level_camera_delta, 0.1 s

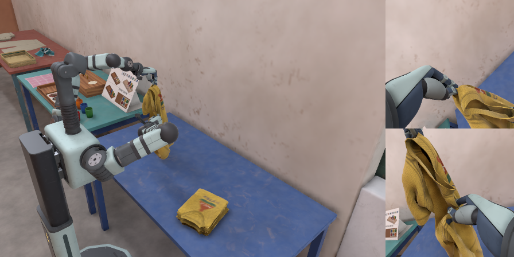R -211 833 1516, -40 30 87, 88 -16 46, 0, tips 17 59 94, 17 71 108, 4 31 101, -11 56 102. L -190 642 1552, 26 94 22, -72 34 -60, 0, tips 12 -35 104, 18 -42 105, 3 -39 105, -10 -38 102. Base. Camera 1151, 1 51 86, 100 -2 0

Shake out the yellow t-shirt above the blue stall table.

R501500500t500512490i500487500m501495497r500501501 L500500500t507460473i496527484m502512493r500501501 B500500500
